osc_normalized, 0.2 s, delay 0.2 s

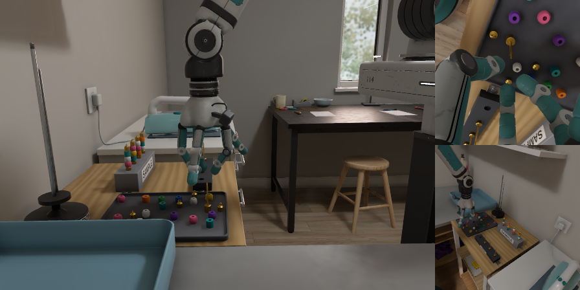R 562 10 102, 0 0 -100, 80 -60 0, 21, tips 0 -19 147, 112 -37 129, 11 15 146, -11 15 147, -110 -36 132. Base. Camera 632 669 313, -14 -96 -24, -99 15 -2

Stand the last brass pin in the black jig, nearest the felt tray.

[0.001, 0.004, -0.005, 0.008, 0.008, -0.004, 0.74, 0.000, 0.000, 0.000, 0.000, 0.000, 0.000, 0.000, 0.000, 0.000, 0.000, 0.000, 0.000, 0.000, 0.000, 0.000, 0.000, 0.000, 0.000]
